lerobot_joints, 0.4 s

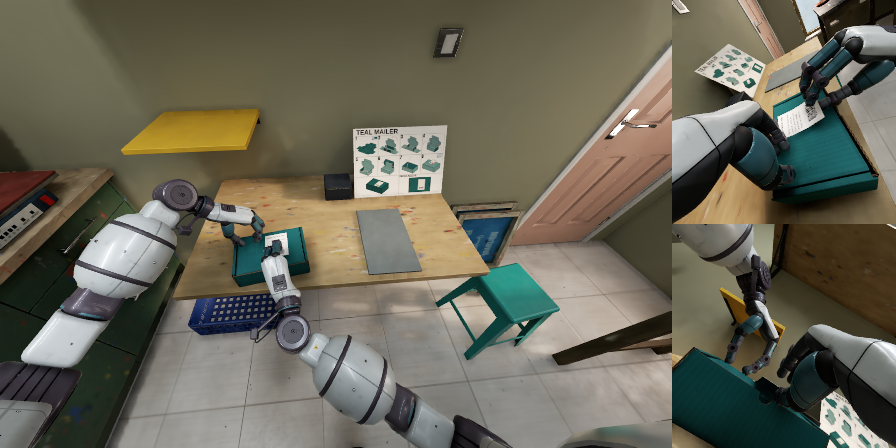R joints 23 12 -55 108 -82 -45 80, 592 152 907, 88 14 -46, 44 14 89, 18, tips 20 36 154, 30 75 154, 6 75 154. L joints 45 41 -23 97 75 -78 -44, 672 256 896, 1 -2 -100, -38 93 -2, 27, tips 22 -34 153, 30 -82 154, 6 -82 154. Torso joints 517. Base. Head -4 47. Camera 167 -7 1489, 68 -5 -73, -7 -100 0
{"right_j1.pos": 22.7, "right_j2.pos": 11.7, "right_j3.pos": -54.6, "right_j4.pos": 107.9, "right_j5.pos": -81.6, "right_j6.pos": -44.7, "right_j7.pos": 80.4, "right_grip.pos": 15, "right_thumb_x.pos": 19.8, "right_thumb_y.pos": 36.4, "right_thumb_z.pos": 153.8, "right_index_x.pos": 30.1, "right_index_y.pos": 74.9, "right_index_z.pos": 154.2, "right_middle_x.pos": 5.9, "right_middle_y.pos": 74.8, "right_middle_z.pos": 154.5, "left_j1.pos": 44.9, "left_j2.pos": 41.5, "left_j3.pos": -22.8, "left_j4.pos": 97.3, "left_j5.pos": 75.2, "left_j6.pos": -78.5, "left_j7.pos": -44.0, "left_grip.pos": 23, "left_thumb_x.pos": 21.9, "left_thumb_y.pos": -34.2, "left_thumb_z.pos": 153.4, "left_index_x.pos": 29.8, "left_index_y.pos": -82.0, "left_index_z.pos": 154.5, "left_middle_x.pos": 5.9, "left_middle_y.pos": -82.2, "left_middle_z.pos": 154.4, "t1.pos": 516.6, "forward.pos": 0.0, "left.pos": 0.0, "turn_left.pos": 0.0, "pan.pos": -4.2, "tilt.pos": 46.9}

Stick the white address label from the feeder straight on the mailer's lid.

{"right_j1.pos": 22.8, "right_j2.pos": 11.8, "right_j3.pos": -54.7, "right_j4.pos": 107.8, "right_j5.pos": -82.0, "right_j6.pos": -44.7, "right_j7.pos": 80.7, "right_grip.pos": 17, "right_thumb_x.pos": 20.8, "right_thumb_y.pos": 33.3, "right_thumb_z.pos": 154.0, "right_index_x.pos": 30.0, "right_index_y.pos": 74.9, "right_index_z.pos": 154.3, "right_middle_x.pos": 5.9, "right_middle_y.pos": 75.4, "right_middle_z.pos": 154.4, "left_j1.pos": 44.5, "left_j2.pos": 41.3, "left_j3.pos": -22.6, "left_j4.pos": 96.8, "left_j5.pos": 75.4, "left_j6.pos": -77.9, "left_j7.pos": -44.8, "left_grip.pos": 27, "left_thumb_x.pos": 20.3, "left_thumb_y.pos": -29.4, "left_thumb_z.pos": 154.4, "left_index_x.pos": 29.7, "left_index_y.pos": -82.5, "left_index_z.pos": 154.8, "left_middle_x.pos": 5.9, "left_middle_y.pos": -82.4, "left_middle_z.pos": 154.5, "t1.pos": 515.9, "forward.pos": 0.1, "left.pos": 0.0, "turn_left.pos": 0.0, "pan.pos": -4.3, "tilt.pos": 46.9}
